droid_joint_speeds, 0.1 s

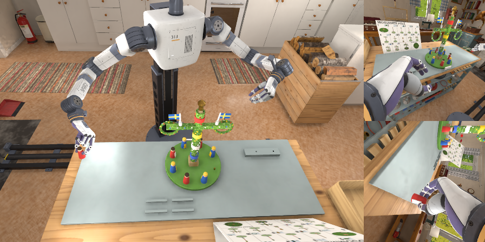R joints -42 39 49 104 86 -44 -109, 359 -625 84, 56 -56 -61, 64 76 -11, 19, tips 15 29 125, 24 63 126, 6 62 126, -10 41 59, -21 40 54. L joints 23 50 -10 100 104 -75 0, 493 229 215, -30 -65 -70, -84 53 -13, 36, tips 15 -21 125, 24 -73 125, 6 -72 125, -10 -40 66, -22 -39 59. Torso joints 736. Base. Camera 1055 -495 891, -60 34 -72, 45 89 4

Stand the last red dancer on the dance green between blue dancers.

[-0.02, 0.07, -0.18, 0.52, -0.52, 0.01, 0.74, 0.97, 0.005, -0.012, 0.001, 0.000, 0.000, 0.000, 0.000, 0.000, 0.000, 0.000, 0.000, 0.000, 0.000, 0.000, 0.000, 0.00, 0.00, 0.00, 0.01, 0.00, 0.00, 0.00, 0.63, 0.000, 0.000, 0.000, 0.000, 0.000, 0.000, 0.000, 0.000, 0.000, 0.000, 0.000, 0.000, 0.000, 0.000, 0.000, 0.000, 0.000, 0.000, 0.00]
